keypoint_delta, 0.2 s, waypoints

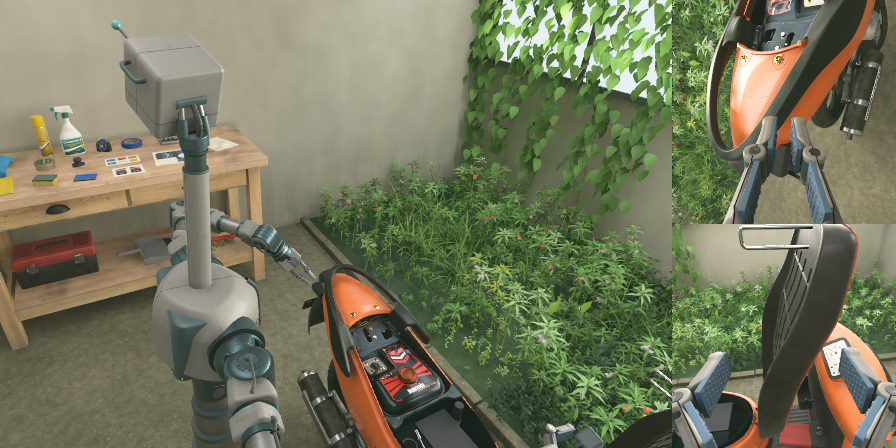R 413 638 408, 86 28 43, 43 7 -90, 96. L -56 969 1266, 67 74 -1, -65 57 -50, 13. Base. Camera 1332, 2 51 86, 100 -4 0

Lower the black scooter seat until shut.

R532482459488491514503498512 L500500500500500500500500500 B500500500
